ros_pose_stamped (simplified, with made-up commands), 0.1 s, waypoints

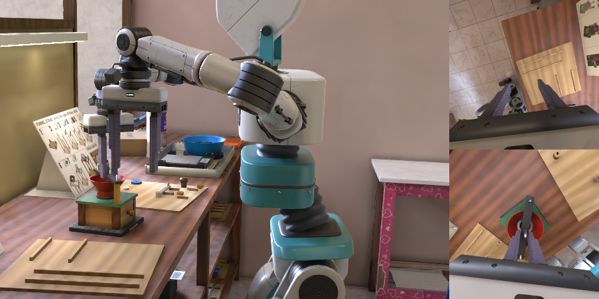R 499 -24 157, 0 0 -100, -85 -52 0, 20. L 370 370 273, 0 0 -100, 97 -24 0, 75. Base. Camera 170 1712 573, 1 -98 -19, -100 -1 3
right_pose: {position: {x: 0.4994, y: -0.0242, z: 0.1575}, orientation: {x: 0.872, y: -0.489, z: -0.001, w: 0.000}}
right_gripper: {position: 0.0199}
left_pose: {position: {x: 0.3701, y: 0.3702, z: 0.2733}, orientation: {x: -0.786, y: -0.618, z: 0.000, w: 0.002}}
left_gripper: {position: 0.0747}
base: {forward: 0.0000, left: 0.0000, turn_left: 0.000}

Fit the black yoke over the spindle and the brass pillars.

right_pose: {position: {x: 0.5001, y: -0.0246, z: 0.1586}, orientation: {x: 0.873, y: -0.487, z: 0.001, w: 0.002}}
right_gripper: {position: 0.0349}
left_pose: {position: {x: 0.3700, y: 0.3702, z: 0.2732}, orientation: {x: -0.788, y: -0.616, z: 0.002, w: 0.000}}
base: {forward: -0.0002, left: 0.0000, turn_left: 0.000}
